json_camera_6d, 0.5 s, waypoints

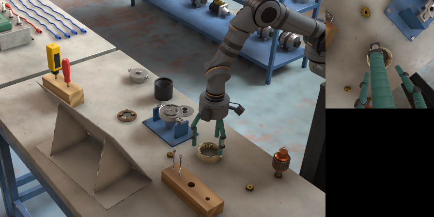R 168 124 1748, -2 82 57, -51 -50 70, 98. Base. Camera 1953, 2 -82 -57
{"arm": {"position": [0.168, 0.124, 1.748], "rotation": [-0.858, 0.280, -0.430, -0.513, -0.501, 0.697], "gripper": 0.098}, "base": [0.000, 0.000, 0.000]}

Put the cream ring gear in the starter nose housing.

{"arm": {"position": [0.167, 0.149, 1.766], "rotation": [-0.857, 0.281, -0.433, -0.515, -0.499, 0.697], "gripper": 0.098}, "base": [0.000, 0.000, 0.000]}
